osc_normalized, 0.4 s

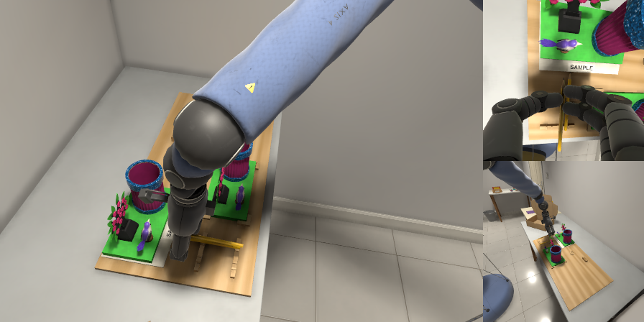R 810 109 838, 13 -9 -99, 34 -93 13, 0, tips 0 -13 159, 15 9 160, -15 9 160. Base. Camera 569 408 1469, 28 -63 -72, -88 -47 7

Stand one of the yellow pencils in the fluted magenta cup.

[0.036, -0.406, 0.494, 0.027, -0.509, 0.016, 1.00, 0.000, 0.000, 0.000, 0.000, 0.000, 0.000, 0.000, 0.000, 0.000, 0.000, 0.000, 0.000]
